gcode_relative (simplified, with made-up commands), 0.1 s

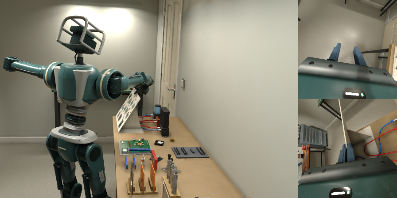R 702 45 256, 31 73 -61, 56 -66 -51, 3. L 312 531 270, 46 42 -79, 67 -74 0, 40. Base. Camera -1210 -1204 740, 84 49 -23, 52 -86 5

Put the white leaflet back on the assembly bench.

T1 G91 G1 X-0.3 Y-6.0 Z-0.6 A-0.1 B-0.2 C-0.4 S0.1
